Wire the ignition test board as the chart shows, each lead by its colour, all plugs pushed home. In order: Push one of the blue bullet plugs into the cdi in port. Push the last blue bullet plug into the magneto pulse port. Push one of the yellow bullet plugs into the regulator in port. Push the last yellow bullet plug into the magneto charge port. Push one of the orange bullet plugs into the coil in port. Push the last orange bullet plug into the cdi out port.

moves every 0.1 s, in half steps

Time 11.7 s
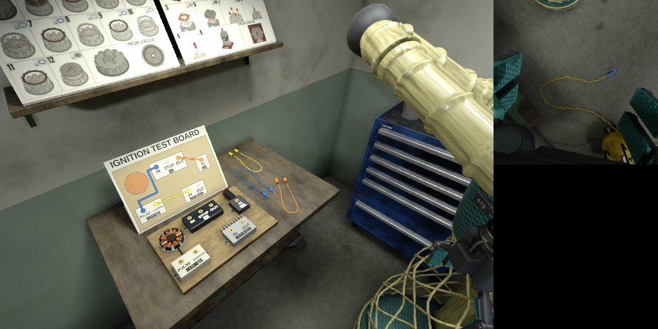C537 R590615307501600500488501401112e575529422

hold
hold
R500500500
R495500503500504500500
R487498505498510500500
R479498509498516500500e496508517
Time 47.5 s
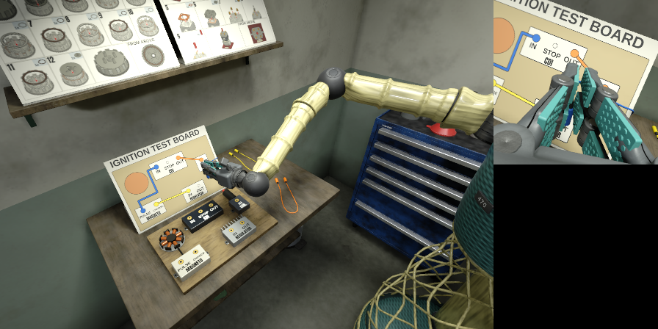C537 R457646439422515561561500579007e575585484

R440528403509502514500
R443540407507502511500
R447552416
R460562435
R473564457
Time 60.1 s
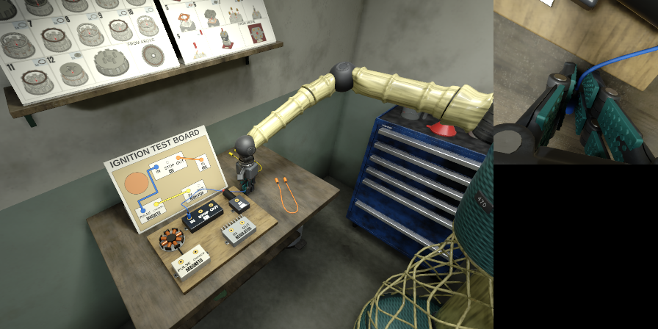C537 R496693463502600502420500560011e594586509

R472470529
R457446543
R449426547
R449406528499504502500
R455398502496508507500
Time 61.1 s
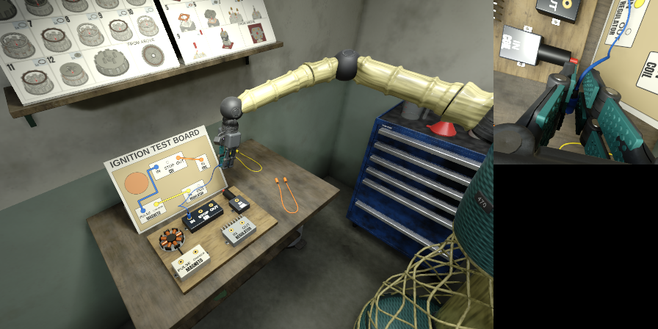C537 R473653457481597486438499578011e594574507

R462454406475534533500e510490508
R463466404478536536500e505488503
R465474403479536540500
R470486408482534537500
R476492415485532534500
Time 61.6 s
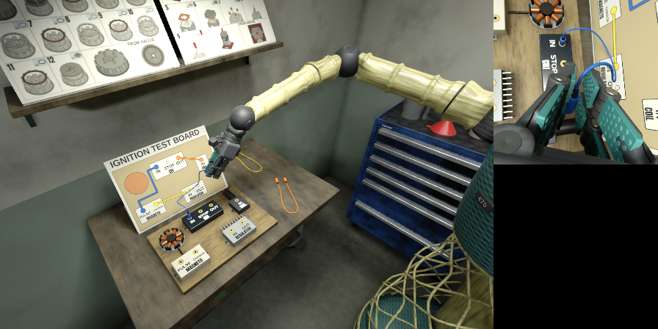C537 R464646433447583482466499594011e594570506

R477494419489530533500
R480498423491528533500e475504471
R481502420493528532500e465528465
R478506417496530534500e457546457
R474508407497532538500e447560442
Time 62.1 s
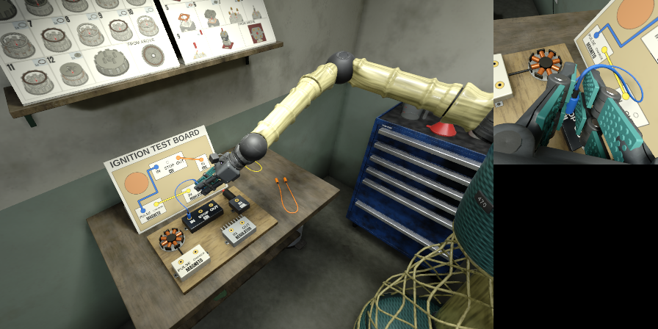C537 R458645412422562495493499600011e585573497

R472514400499532539500e439574426
R471520392501534541500e429580398
R468526390503534540500
R468536388505532538500
R467542393508528533500
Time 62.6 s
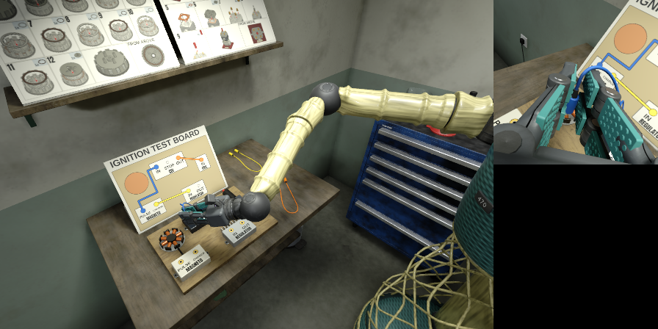C537 R449652384408533521523500597011e568592469

R468552397509524529500
R471560410507518521500
R478568431503510512500
R486566458
R494554483
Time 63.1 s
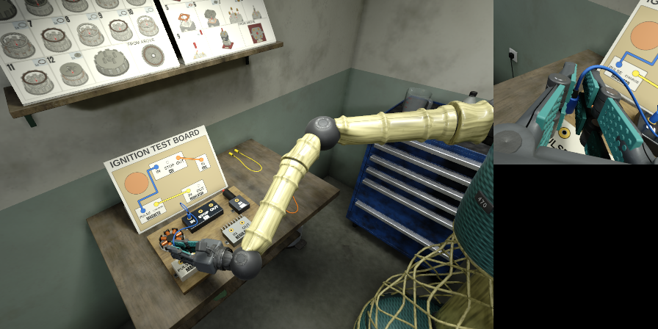C537 R442668366408521533534500594011e560609438

R499536496
R502516500
hold
hold
hold
R502510508
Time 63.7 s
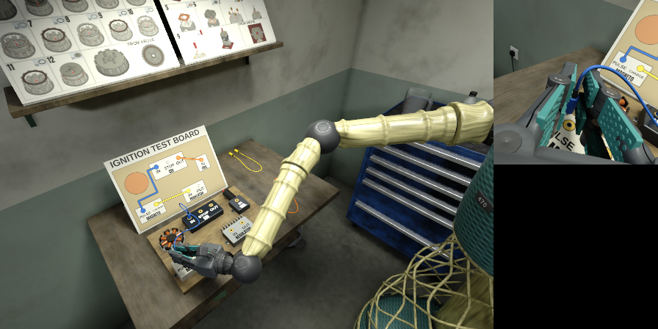C537 R442671366408521532533500594011e560611437

R506516515
R505518513
R501514504
R500512500
R500512498
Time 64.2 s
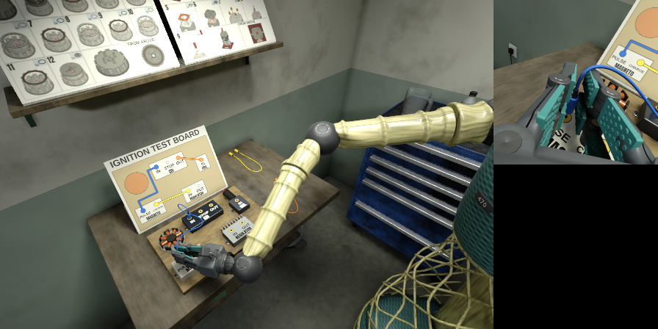C537 R443675368408521532533500594011e561613438

R502514500
R502514500
R502516500
R504518499
R504520499
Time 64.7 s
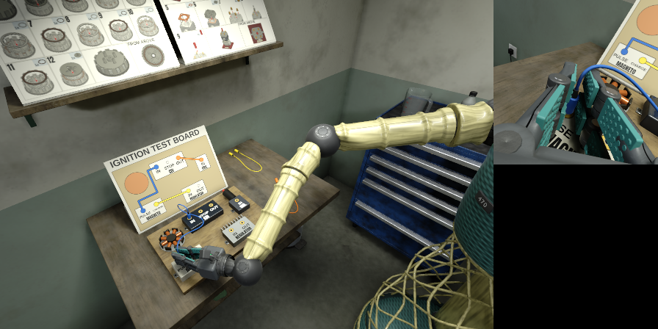C537 R442677368407519532533500594011e561615437

R504524499
hold
hold
hold
hold
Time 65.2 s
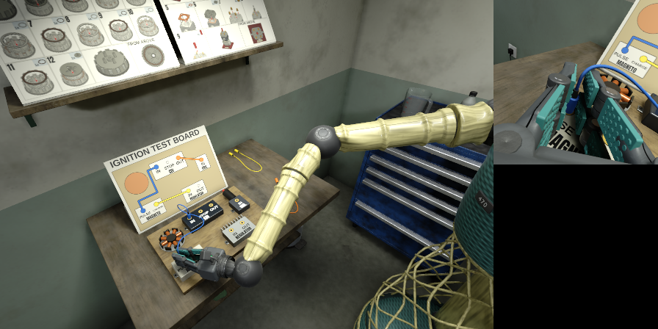C537 R442678368407519533533500594011e561616436

R502508500
R500504500499500496512
R500502500
hold
hold
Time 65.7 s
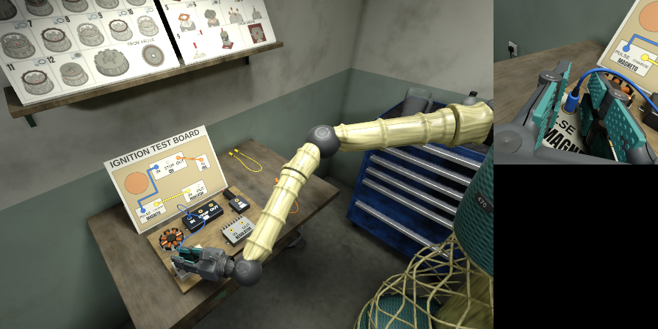C537 R442679368408520532533500594024e561616437

R504498499
R516496496
R531492491
R547482483
R555472481
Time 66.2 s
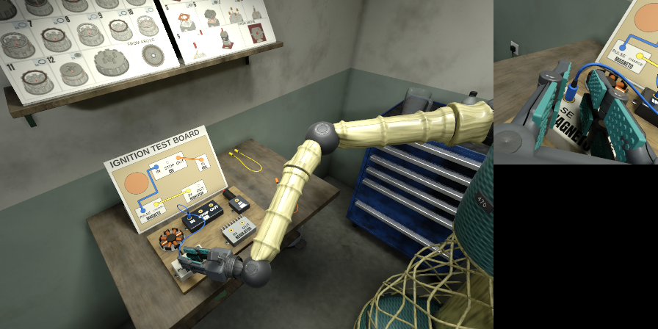C537 R450676366408521532533500594024e561614439

R544454488
R528436504499500496500
R517414539494500483500
R516404578491502469500
R514412605487502462500
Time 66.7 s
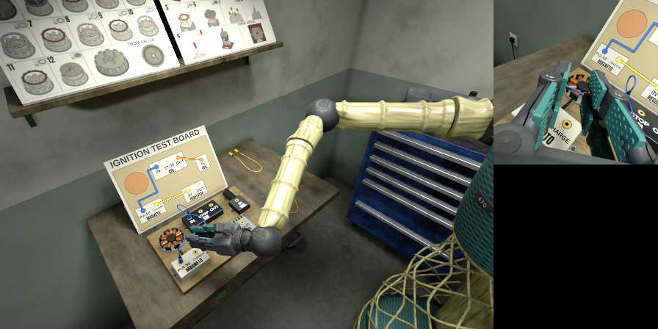C537 R457656375412536531533500594024e563600454

R511434617486500456500
R506454622483500453500
R506466622482500451500
R506474622482500449500
R504480622481500447500e539478569
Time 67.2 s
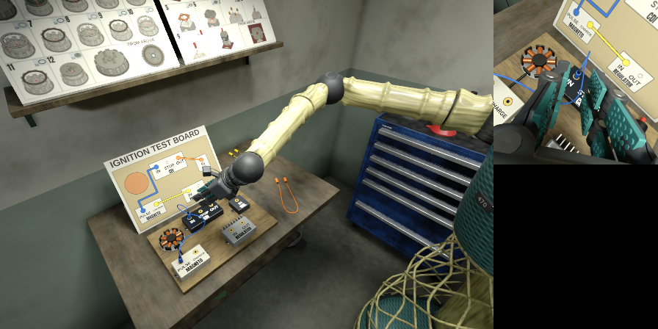C537 R460646407437574522533500594024e574587482

R504486622481500447500e531490554
R506494620481498447500e524498540
R504498614484486450500e520504532
R505502610487474452505e513508522
R505504600492462457500e504508507
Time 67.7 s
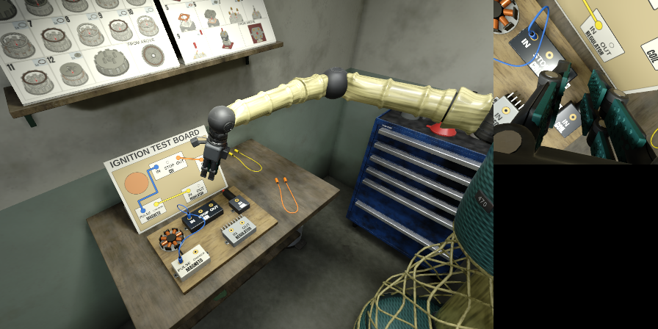C537 R461646438475597505520500598028e580586493

R506508589495454460509
R506508579500448465500
R508508576503444469505
R511510571506442474500
R512510569507442478504
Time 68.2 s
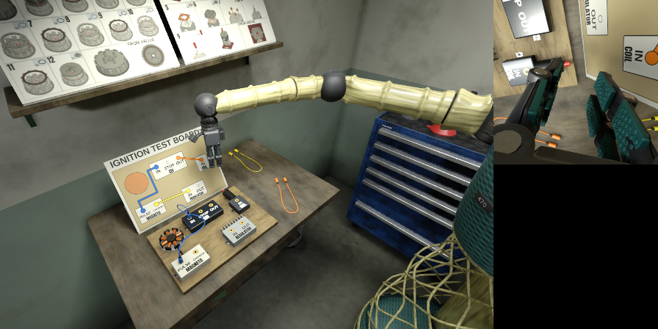C537 R464648459503600500470500595041e578588489

R514512567510440481500
R516512568509436488504
R517510566507436494500
R520510569503436497505
R520512567502436500500
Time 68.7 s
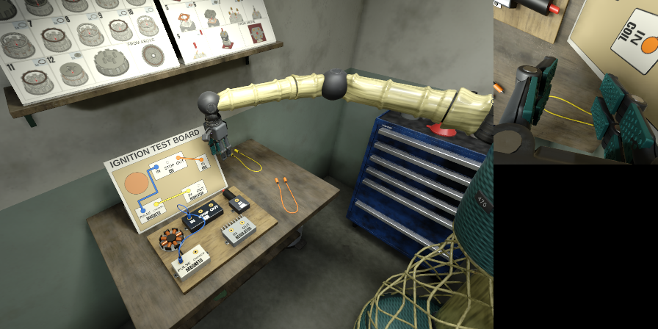C537 R468651477508599509422501562052e581587493

R520512567502436500504e538508549
R522514567500436500500
R523516571500436500504
R524518575500436500500
R524520577500434500500
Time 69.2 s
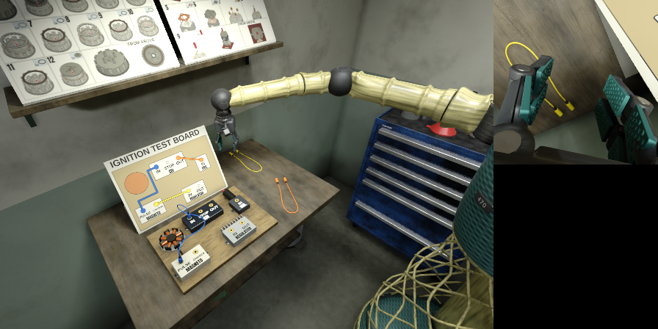C537 R474656496501599512400500507060e591589506

R522524577500436500500
R523528581502438500500
R524532585502438500500
R523536591500438500503
R522546593500442500500
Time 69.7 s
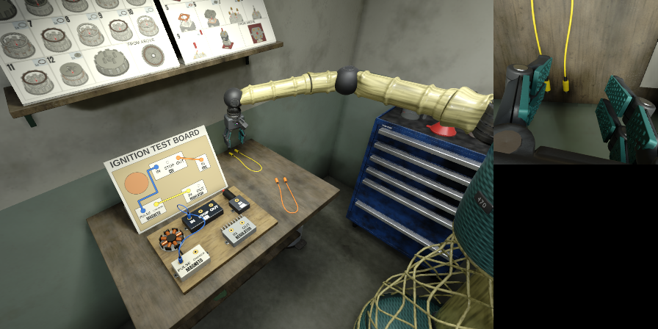C537 R480665520494599510413500450063e602592517

R522556595500446500500e531534526
R517570582500462500500e518542514
R512574567500480502500
R505566540502490501500
R502544516
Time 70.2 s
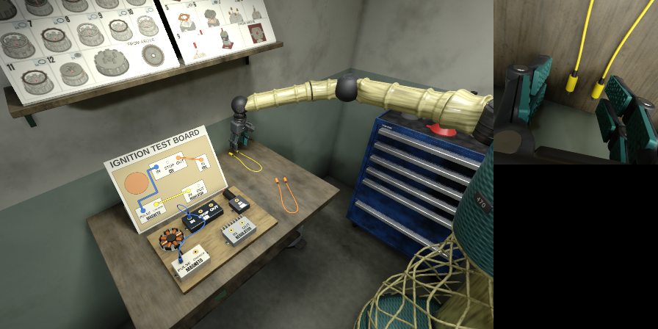C537 R483683537492599508428500430063e606602520

R500522500
R501506498
hold
hold
hold
hold
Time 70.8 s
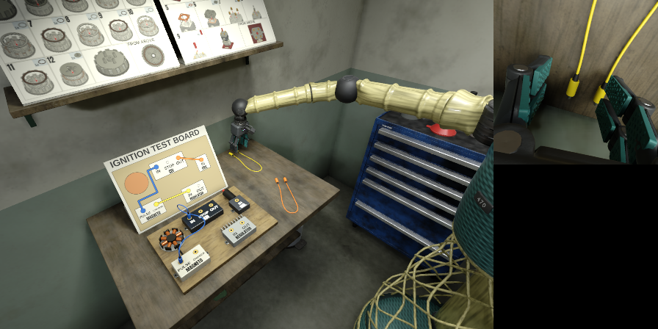C537 R484685538492599509428500430063e606603519

R499496496
R499496496
hold
hold
R500508500500502500471
R500518502498502500466
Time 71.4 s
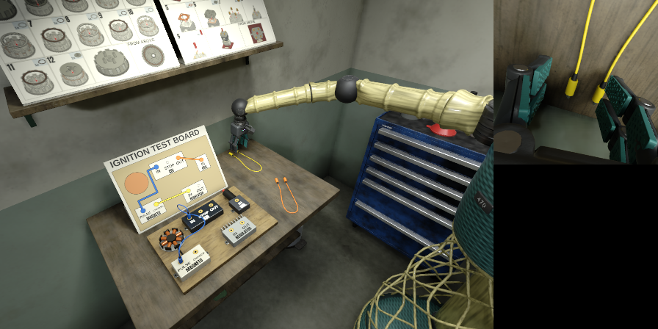C537 R483685537492599509428500431063e605603519

R500522500
R500520500500500500480
R501518498
R501516498500500500497
R500514498
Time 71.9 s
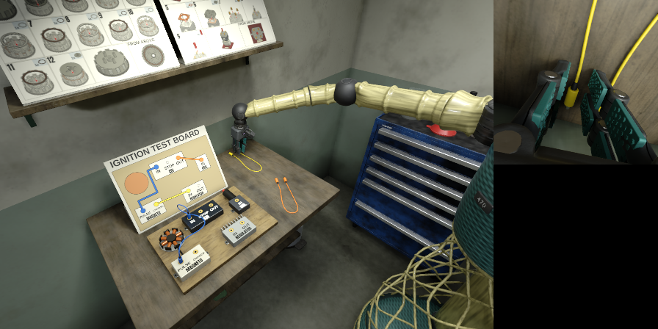C537 R483691538492599508427500431024e604606518

R500512498
R500510498
R501506498
hold
R500506500500500500476
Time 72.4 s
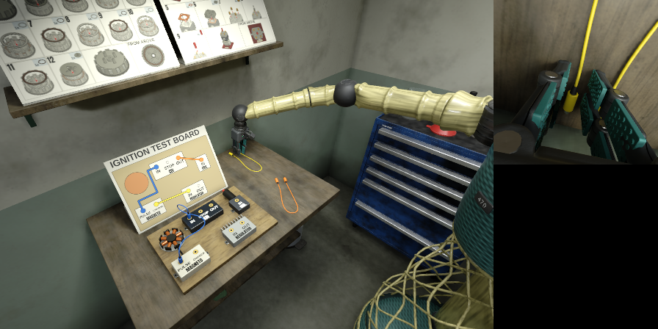C537 R483693538492599508428500431024e604607518

hold
R500506498
hold
hold
hold
R507480488
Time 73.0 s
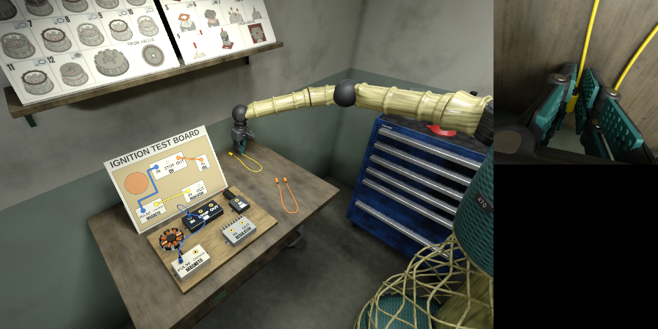C537 R484693538492599508428500431012e604607517

R519454475500502500500
R536438451500508500500
R547438429498516499500
R545448422498530499500e540474530
R538464425498542499500e523486517
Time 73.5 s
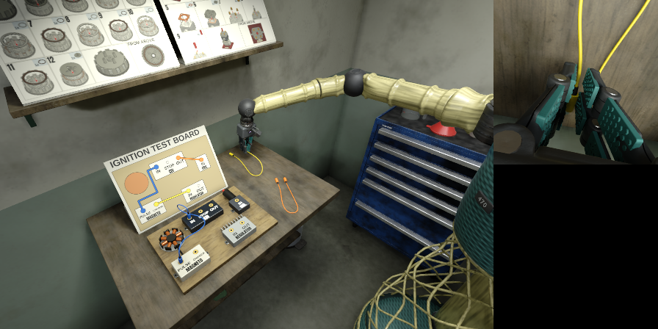C537 R493679522493599509417500444012e614599526

R531476429498550499500e512488509
R528478436500552498500e503490503
R525478439500554498500
R521478442498556499500
R520484444498556499500
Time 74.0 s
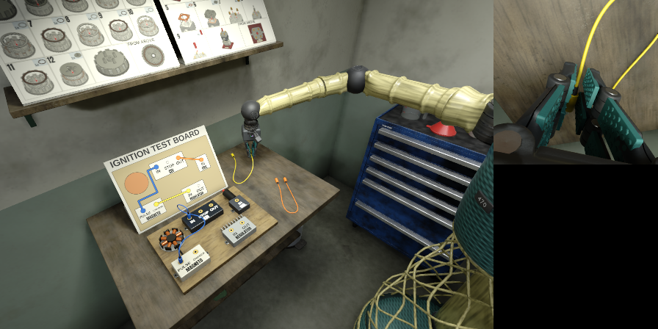C537 R500674506499599511400500490012e616596528

R516486447500554500500
R515486449500556500500
R515486451500556498500e492502494
R516486453498556499500
R516488453498556500500
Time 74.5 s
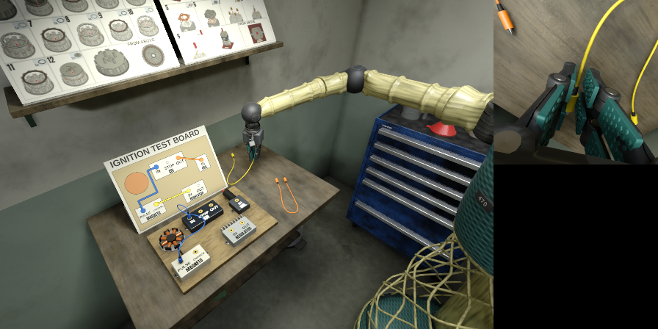C537 R504670493505599510409500540012e614595526

R514490456500554500500
R514488456500554500500
R514488454500556500500
R514488456500556498500
R514490456500554498500e495506495
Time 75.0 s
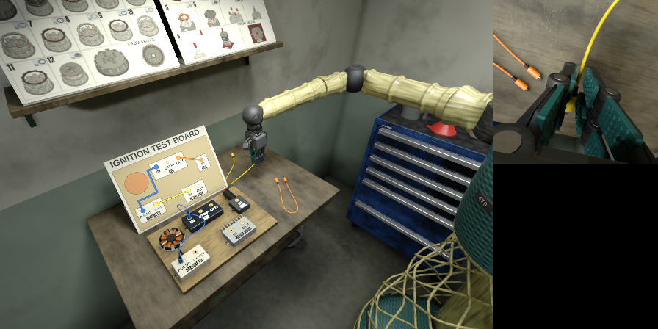C537 R508667482509599507440500580012e612594525

R514490456498554500500
R516492455497554503500
R516488453496554507500
R516486453497552513500
R519486450496552517500
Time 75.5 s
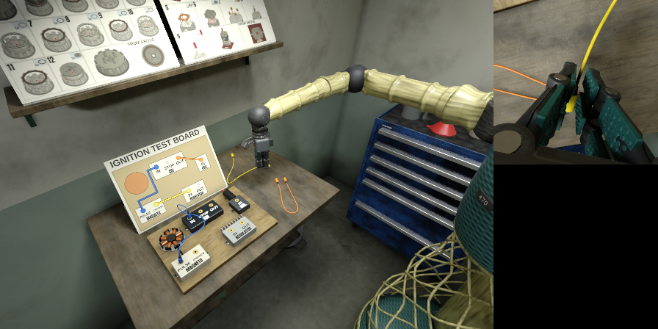C537 R512665469504600501486500599012e614594526

R521486448497550521500
R520486446500548525500
R519486440502544528500e517504512
R519486434503540532500
R518486428507530537500
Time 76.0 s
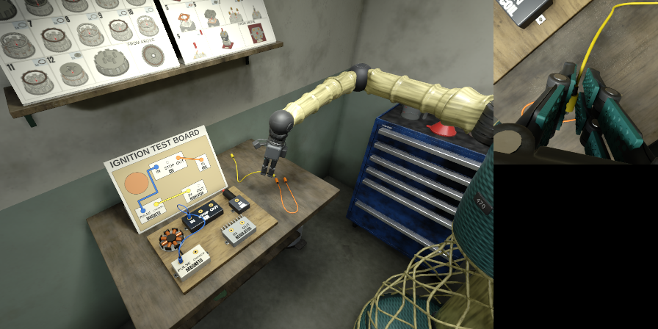C537 R517661454479597506527500596012e619594530

R514482421510520541500
R512490413514510542500
R507490408515504546500
R501490407515500548500
R495494411517500547500
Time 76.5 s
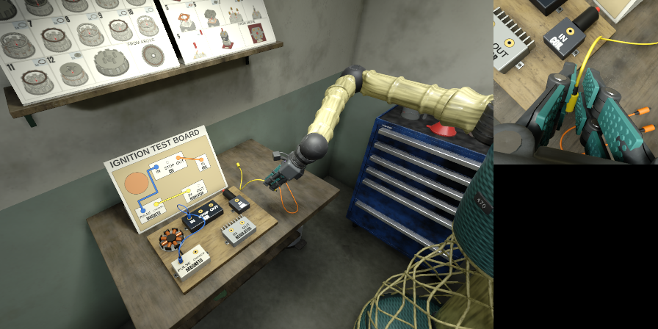C537 R519658430442579520533501594011e611594524

R486498415517500545500e436542447
R478500415517500547500e432550440
R467504419517500547500e428544429
R457508424517500547500
R442510429517500545500
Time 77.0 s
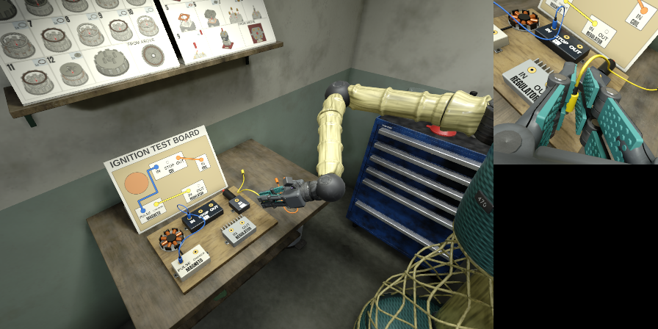C537 R511659409415545529533500594011e593604507

R432516438514500544500
R418522447513500540500
R412528459514500534500
R411532472509500521500
R418534484504500507500
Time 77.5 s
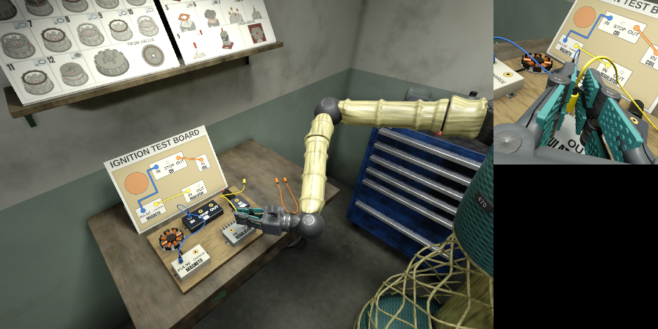C537 R488665397407516532533501594011e579613487

R441534495
R468530503
R486518503
hold
hold
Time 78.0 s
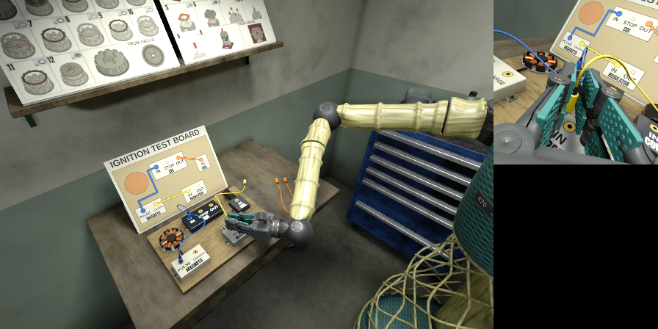C537 R482670397407516532533500595011e576616482

hold
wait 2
R499502504
hold
R500502502
hold
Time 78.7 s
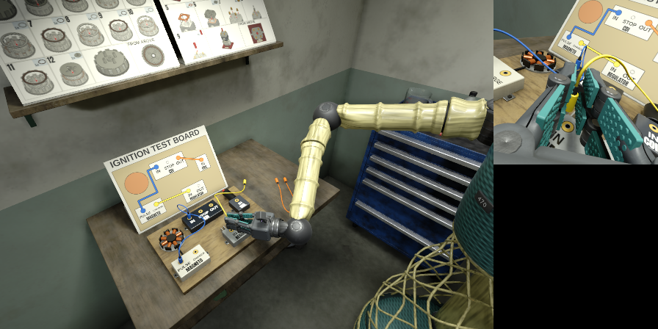C537 R482671398407516532533500594011e577616482

hold
R505508505
R509516510
R506518509
R502514501
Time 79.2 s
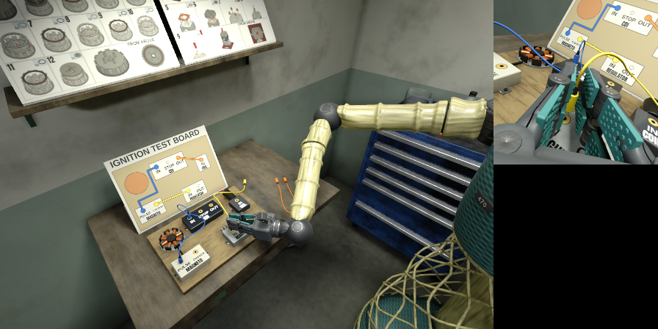C537 R483674399407516532533500594011e578617484

R500512498
R500512498
R502512500
R504512499
R504516499
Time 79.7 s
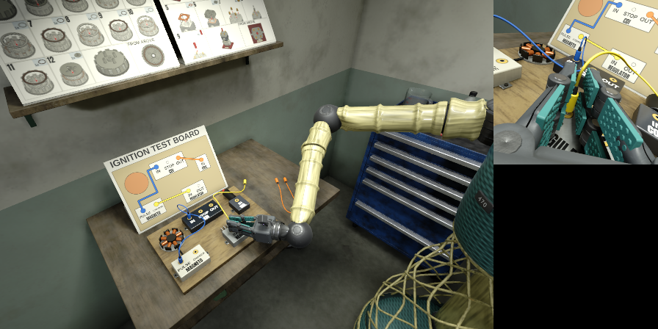C537 R483676399407515532533500594011e577619483

R504516499
R504520499
R504522499
R502522500
R502514500
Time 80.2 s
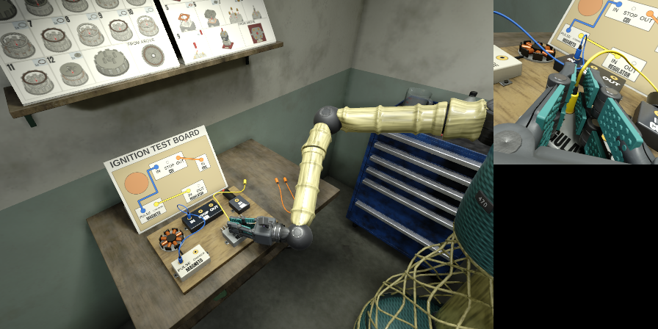C537 R484678399407514533533500594011e577620482

hold
hold
R500508500
R500502500499500496512
R500500500
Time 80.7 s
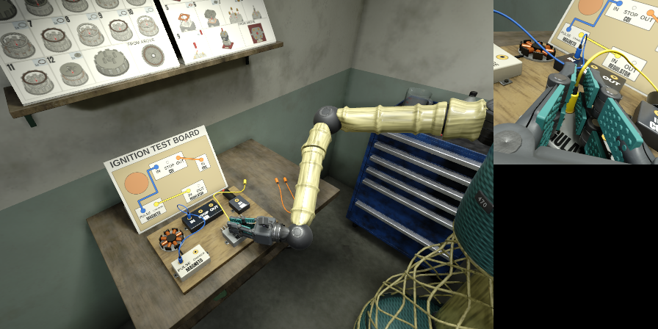C537 R484678399407515533533500594016e577620482

hold
hold
R504498499
R515496494
R530492489
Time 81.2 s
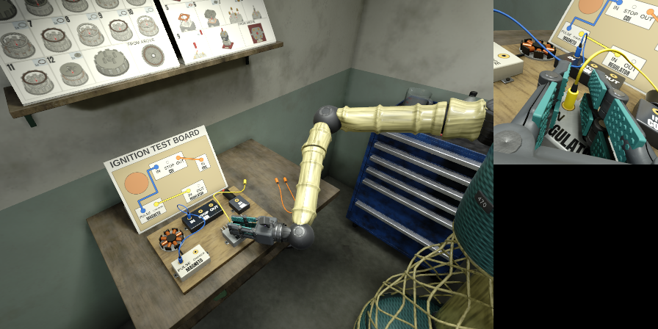C537 R486677398407516532533500594024e578620483

R547482483
R555472481500500500500
R544462486500498498500
R526450496499492494500
R512432516496482484500
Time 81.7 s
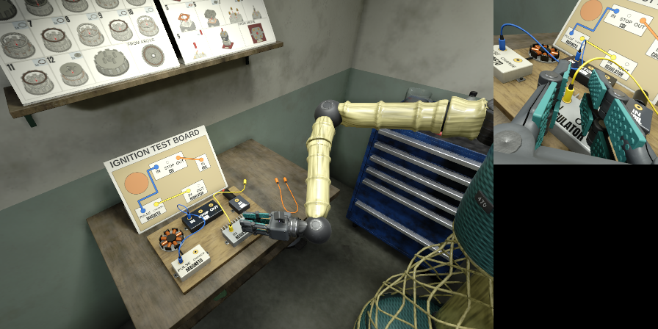C537 R496668396406520528529500596024e579616486

R506422534495472477500
R502426551495466470500
R497444564497462468500
R492460570499460467500
R492472570500460467500
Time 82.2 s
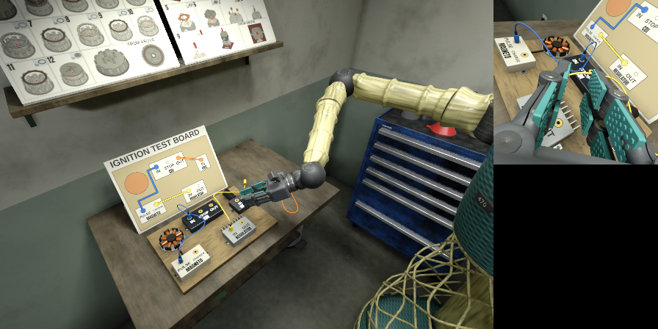C537 R496653410411545498497499600024e597594512

R491482568504458464500
R490488564504458466500
R490490556505464470500e542416523
R491494549508468471500e526414506
R492498543508470473503
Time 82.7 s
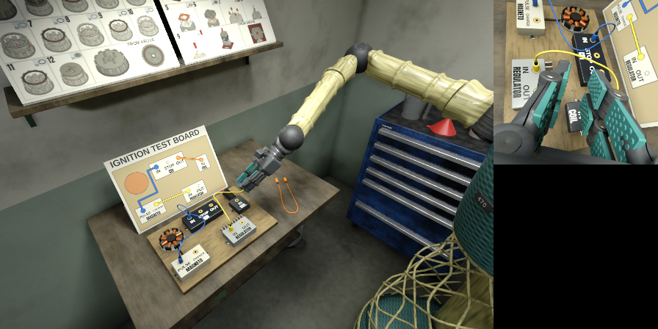C537 R494651426432568474464499593024e611572522

R491498541509472477500
R491500539511474479500e498448484
R493502539512474481500
R493508541513472478500e496508499
R494510543515468478504e490526500
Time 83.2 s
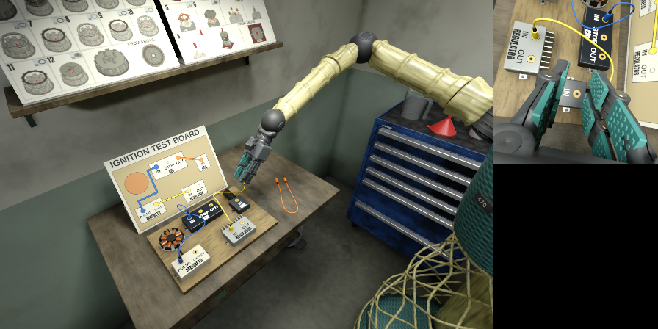C537 R492652437454582467441499581029e611561520

R494516545519464475500e483532496
R494518546523462476500
R496522546526460478500
R497524550528460477503
R498528552530462481500
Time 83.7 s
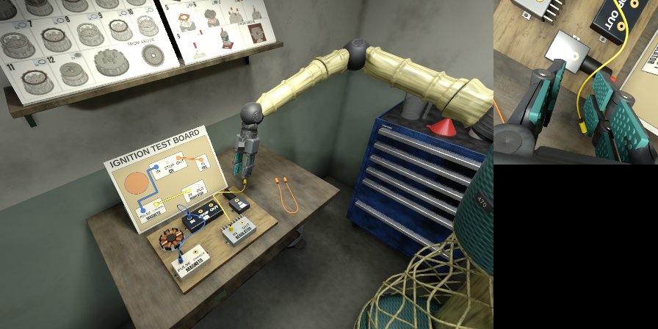C537 R491658450484595475416500555034e604567516

R498532552531462483500
R500540551531462484500
R500546553534460488500
R503554555533462490500
R502562553533464492500
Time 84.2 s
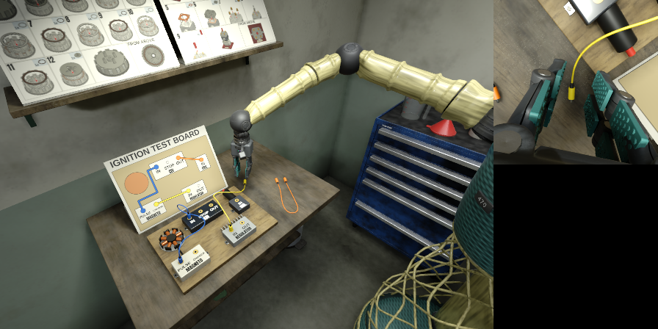C537 R491670465500600499402500522034e596568508

R503572549530470495500
R500572537522478499500
R502564524513488501500
R501546512506494501500
R499524504
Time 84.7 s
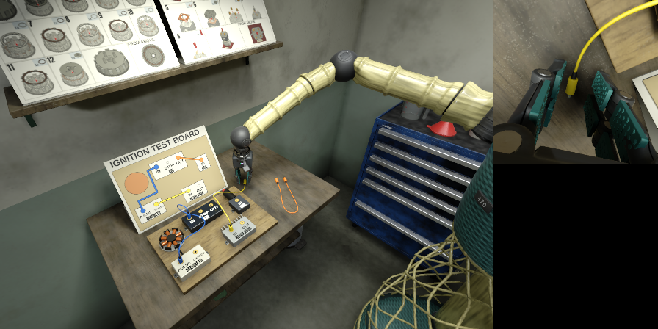C537 R491686472501599512400500508034e591574504

R500510498
hold
hold
hold
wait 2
R501498498
